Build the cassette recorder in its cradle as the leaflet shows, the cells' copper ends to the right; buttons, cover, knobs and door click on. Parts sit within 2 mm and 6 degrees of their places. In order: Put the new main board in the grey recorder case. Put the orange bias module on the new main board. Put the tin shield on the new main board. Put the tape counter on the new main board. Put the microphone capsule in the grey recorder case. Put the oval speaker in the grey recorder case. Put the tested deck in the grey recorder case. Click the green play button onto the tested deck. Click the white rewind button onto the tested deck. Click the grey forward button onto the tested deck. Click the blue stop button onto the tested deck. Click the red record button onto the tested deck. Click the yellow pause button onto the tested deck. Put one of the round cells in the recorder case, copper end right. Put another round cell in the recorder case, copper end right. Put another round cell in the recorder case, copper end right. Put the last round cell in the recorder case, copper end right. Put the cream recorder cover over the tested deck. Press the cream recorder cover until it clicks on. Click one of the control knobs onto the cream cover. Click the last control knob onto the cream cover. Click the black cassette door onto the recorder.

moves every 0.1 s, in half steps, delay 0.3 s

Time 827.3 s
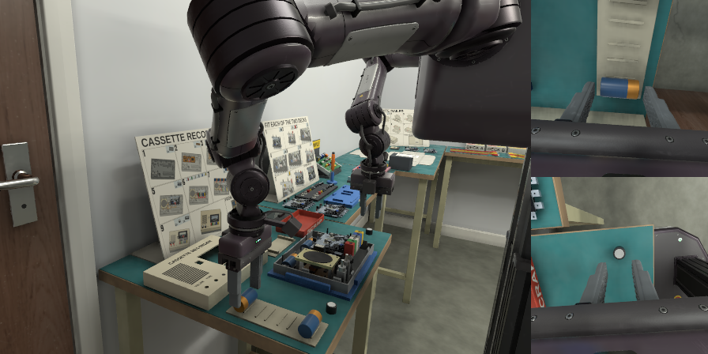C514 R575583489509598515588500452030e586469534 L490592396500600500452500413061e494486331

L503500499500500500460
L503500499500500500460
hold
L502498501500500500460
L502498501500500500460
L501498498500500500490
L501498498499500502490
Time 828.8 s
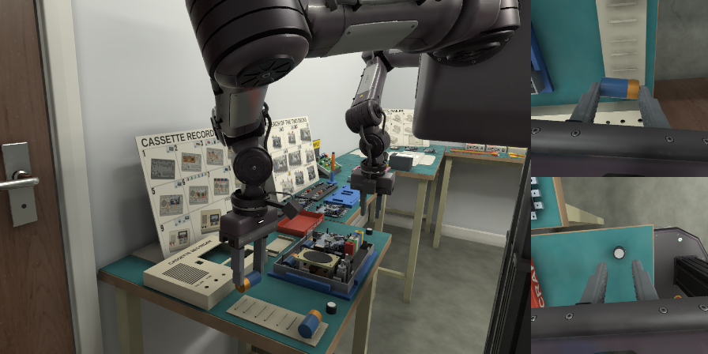C514 R575583489509598515588500452030e586469534 L493580401500600500422500438047e493482332

L535488548500592500500e479496558
L534492550500594500500
L534494550500594500500
L535496548500592500500
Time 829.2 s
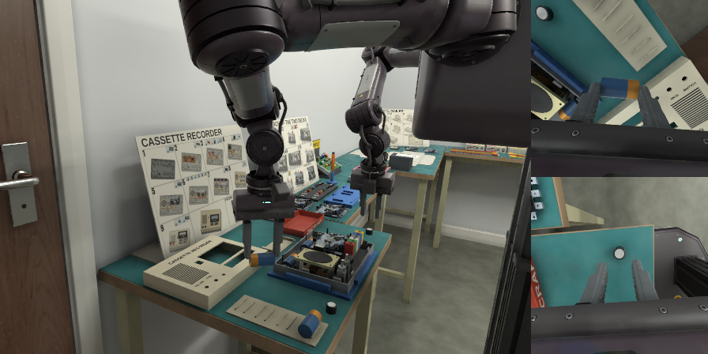C514 R575583489509598515588500452030e586469534 L500576411500600500400500504047e488480342

L535496548500592500500e489496565
L534496550500592500500e491490569
L534498550502592501500e496490570
L535500548502594501500e499494568
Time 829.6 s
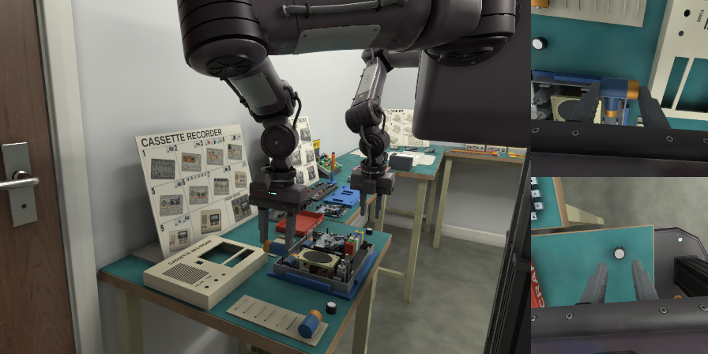C514 R575583489509598515588500452030e586469534 L506576421500600500421500562047e485480356

L534500550500594500500e501492569
L535502548500592500500e506492569
L534510545501592498500e509494564
L530518545501590498500
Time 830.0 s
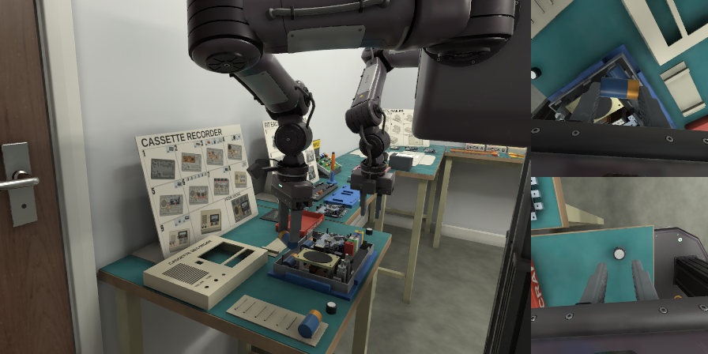C514 R575583489509598515588500452030e586469534 L513576432500600500481500598047e484478372

L522524532502570501500
L515528517502538501500
L507526505500514500500
L503520499
